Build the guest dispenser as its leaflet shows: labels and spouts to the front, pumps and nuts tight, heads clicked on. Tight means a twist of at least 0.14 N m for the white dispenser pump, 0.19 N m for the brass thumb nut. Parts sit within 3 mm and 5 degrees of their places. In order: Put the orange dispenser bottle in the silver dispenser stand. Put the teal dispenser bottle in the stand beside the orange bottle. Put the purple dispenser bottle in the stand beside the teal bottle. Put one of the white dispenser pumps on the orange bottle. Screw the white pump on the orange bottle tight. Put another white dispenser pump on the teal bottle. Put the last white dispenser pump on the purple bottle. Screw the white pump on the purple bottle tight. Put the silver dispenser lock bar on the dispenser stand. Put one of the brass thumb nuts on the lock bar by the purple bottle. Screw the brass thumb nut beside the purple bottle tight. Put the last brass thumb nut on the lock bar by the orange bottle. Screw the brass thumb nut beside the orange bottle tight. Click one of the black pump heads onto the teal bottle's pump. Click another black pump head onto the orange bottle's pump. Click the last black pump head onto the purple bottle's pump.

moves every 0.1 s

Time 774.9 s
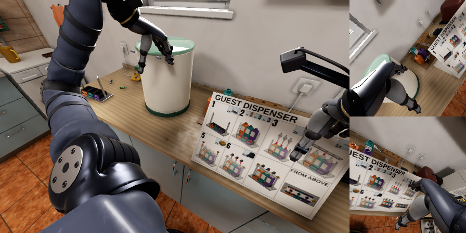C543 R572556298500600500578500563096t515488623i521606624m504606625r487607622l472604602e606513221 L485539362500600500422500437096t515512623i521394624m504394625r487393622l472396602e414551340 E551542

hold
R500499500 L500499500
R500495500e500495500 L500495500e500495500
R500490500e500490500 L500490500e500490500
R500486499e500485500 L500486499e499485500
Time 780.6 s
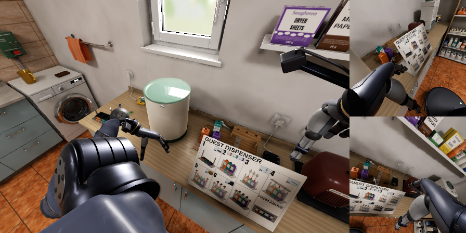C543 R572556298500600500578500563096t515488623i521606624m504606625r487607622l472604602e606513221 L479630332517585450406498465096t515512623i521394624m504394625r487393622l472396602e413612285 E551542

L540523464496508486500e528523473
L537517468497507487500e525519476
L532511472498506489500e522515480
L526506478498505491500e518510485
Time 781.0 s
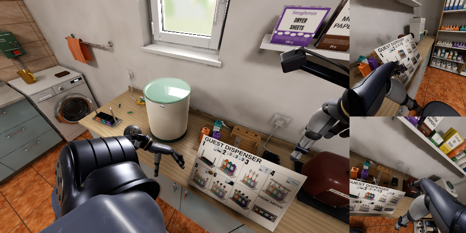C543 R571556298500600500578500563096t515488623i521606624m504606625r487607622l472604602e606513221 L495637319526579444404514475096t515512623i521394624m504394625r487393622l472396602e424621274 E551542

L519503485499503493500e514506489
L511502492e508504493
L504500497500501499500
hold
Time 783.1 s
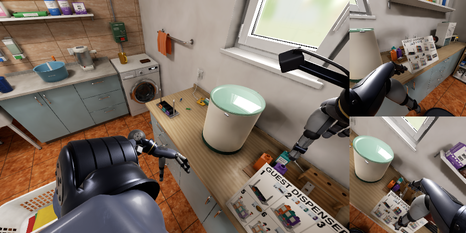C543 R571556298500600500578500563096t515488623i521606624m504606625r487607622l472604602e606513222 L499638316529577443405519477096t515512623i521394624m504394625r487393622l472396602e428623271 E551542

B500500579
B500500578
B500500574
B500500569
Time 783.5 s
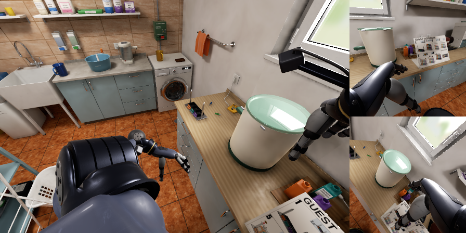C543 R571556298500600500578500563096t515488623i521606624m504606625r487607622l472604602e606513222 L499638316529577443405519477096t515512623i521394624m504394625r487393622l472396602e428623271 E551542

B500500564
B500500558
R501499499 B500500550
B500500542
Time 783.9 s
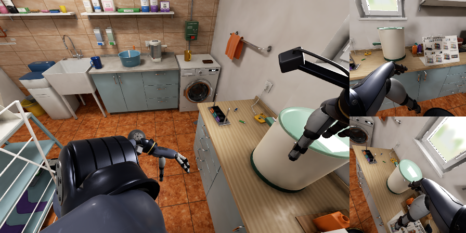C543 R571556298500600500578500563096t515488623i521606624m504606625r487607622l472604602e606513224 L499638316530577443405519477096t515512623i521394624m504394625r487393622l472396602e428623270 E551542

L501500499 B500500534
B500500525
R501500499 B500500515
R501500498 L501499499 B500500506
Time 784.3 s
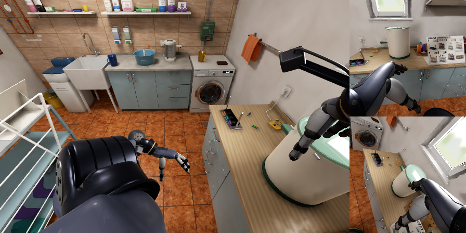C543 R571556298500600500578500563096t515488623i521606624m504606625r487607622l472604602e606513221 L499638316530577443405519477096t515512623i521394624m504394625r487393622l472396602e429623271 E551542

hold
hold
hold
hold
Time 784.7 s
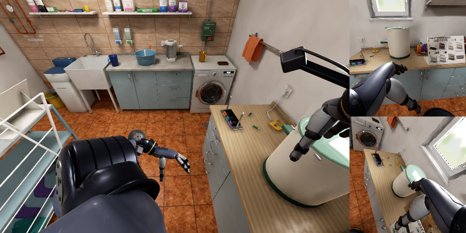C543 R571556298500600500578500563096t515488623i521606624m504606625r487607622l472604602e606513221 L499637316529577443405519477096t515512623i521394624m504394625r487393622l472396602e428623271 E551542

hold
E509501
E533505
E565511
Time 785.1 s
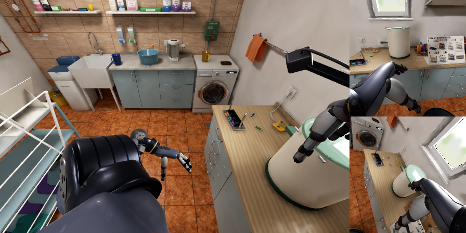C543 R573556296500600500579500561096t515488623i521606624m504606625r487607622l472604602e606513219 L501637316528577443404519479096t515512623i521394624m504394625r487393622l472396602e429623272 E552543

E594515
E607517
E601516
E574512
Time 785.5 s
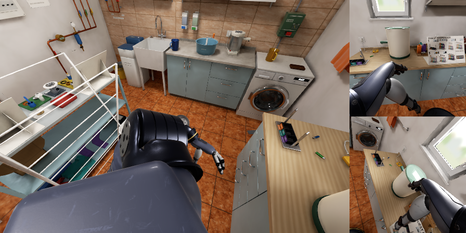C547 R593554260500600500598500521096t515488623i521606624m504606625r487607622l472604602e590512176 L537636308501577436404519522096t515512623i521394624m504394625r487393622l472396602e453621299 E578547

hold
hold
hold
hold
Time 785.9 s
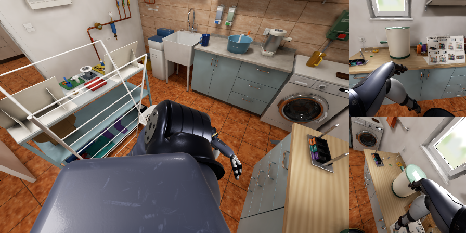C548 R596554247500600500600500508096t515488623i521606624m504606625r487607622l472604602e581511165 L547636302492577437408519535096t515512623i521394624m504394625r487393622l472396602e463621306 E586548

hold
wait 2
E495500
E481500
E458500
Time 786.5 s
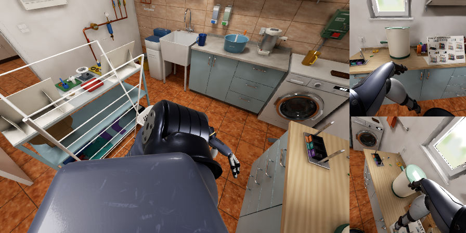C548 R596554251500600500599500512096t515488623i521606624m504606625r487607622l472604602e584511168 L544636304495577436407519531096t515512623i521394624m504394625r487393622l472396602e460621304 E583548

E432499
E405499
E382499
E361499
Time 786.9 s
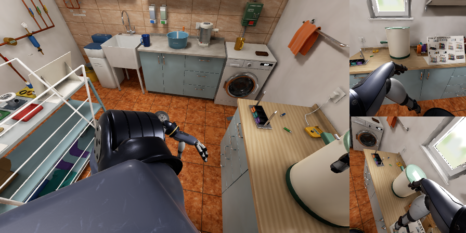C548 R584554282500600500590500544096t515488623i521606624m504606625r487607622l472604602e601511200 L518636315516577438402519498096t515512623i521394624m504394625r487393622l472396602e439621287 E564548

E345499
E333499
E327499
E325499
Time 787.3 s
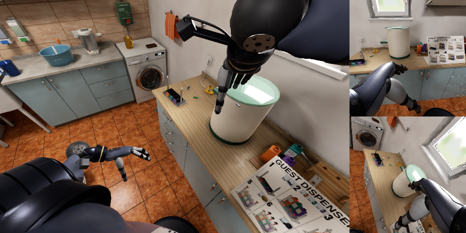C548 R523554328500600500530500595096t515488623i521606624m504606625r487607622l472604602e594511283 L453636303556577469433519428096t515512623i521394624m504394625r487393622l472396602e419621226 E518548

E329498
E338498
E352499
E370499
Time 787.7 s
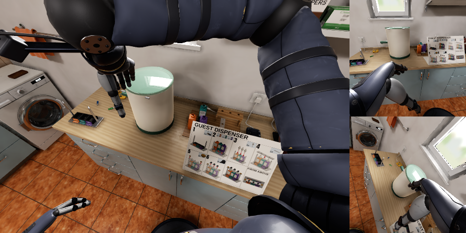C547 R456554320500600500462500592096t515488623i521606624m504606625r487607622l472604602e539511332 L419636256563577512496519402096t515512623i521394624m504394625r487393622l472396602e442621175 E478547

E392499
E418499
E446500
hold
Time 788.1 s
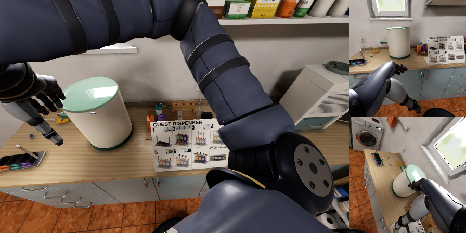C547 R430554301500600500434500575096t515488623i521606624m504606625r487607622l472604602e505512339 L416636229555577532528519406096t515512623i521394624m504394625r487393622l472396602e464621160 E458547

hold
hold
hold
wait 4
Ri501500500r500494501l500499500
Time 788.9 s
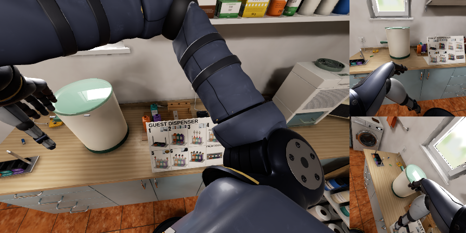C547 R427554298500600500431500572096t515488623i521606624m504606625r487607622l472604602e500512339 L416636225554577534532519407096t515512623i521394624m504394625r487393622l472396602e467621158 E456547

Ri502500500m501500500r500467498l502482507
Rm502500500r502439474l505451500
Rm502500500r502446453l507438474
Ri501500500r504471452l505458454
